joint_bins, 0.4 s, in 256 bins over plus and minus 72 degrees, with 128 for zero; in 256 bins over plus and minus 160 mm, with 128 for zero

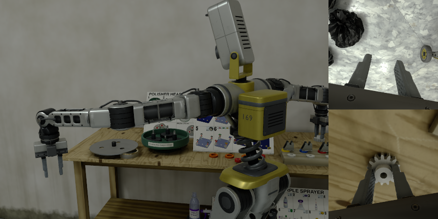R joints 116 112 -125 49 -90 75 -135, 93 -757 30, 1 0 -100, -97 26 -1, 30. L joints 82 84 -86 51 92 -86 -45, 332 689 131, 0 0 -100, -22 -98 0, 40. Torso joints 449. Base. Camera -802 1001 594, 79 -58 -21, -59 -80 -3

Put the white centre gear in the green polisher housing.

128 128 130 129 127 129 128 0 128 128 128 128 128 128 128 93 128 128 128 128
